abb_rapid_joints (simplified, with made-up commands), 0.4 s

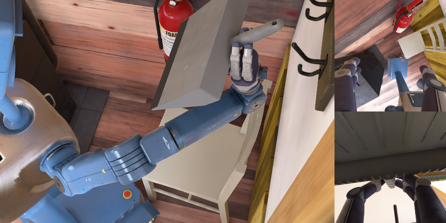R joints 160 31 66 -32 99 46, 499 -504 1725, -13 5 99, -82 -57 -8, 15, tips 0 -17 145, 12 15 146, -12 17 147. L joints 157 4 43 -1 -107 87, 559 213 1441, 9 -1 -100, -3 -100 0, 126, tips 0 75 146, 12 -74 147, -12 -74 147. Torso joints 771. Camera 113 -789 2372, 25 38 -89, 74 -67 -8
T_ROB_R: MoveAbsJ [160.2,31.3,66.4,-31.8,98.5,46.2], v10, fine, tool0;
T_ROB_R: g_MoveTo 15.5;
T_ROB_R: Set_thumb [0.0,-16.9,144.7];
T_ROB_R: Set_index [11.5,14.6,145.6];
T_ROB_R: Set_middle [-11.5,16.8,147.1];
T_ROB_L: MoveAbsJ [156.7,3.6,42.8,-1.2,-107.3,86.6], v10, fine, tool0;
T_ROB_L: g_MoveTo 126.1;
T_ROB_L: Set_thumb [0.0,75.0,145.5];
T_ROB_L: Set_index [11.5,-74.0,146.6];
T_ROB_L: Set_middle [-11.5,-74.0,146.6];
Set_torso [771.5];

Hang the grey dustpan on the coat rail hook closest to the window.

T_ROB_R: MoveAbsJ [165.0,29.6,75.6,-23.6,96.8,39.9], v100, fine, tool0;
T_ROB_R: g_MoveTo 0.9;
T_ROB_R: Set_thumb [0.0,11.8,129.9];
T_ROB_R: Set_index [11.5,-5.4,138.6];
T_ROB_R: Set_middle [-11.5,-9.2,133.0];
T_ROB_L: MoveAbsJ [157.0,3.7,43.2,-1.2,-107.2,86.5], v10, fine, tool0;
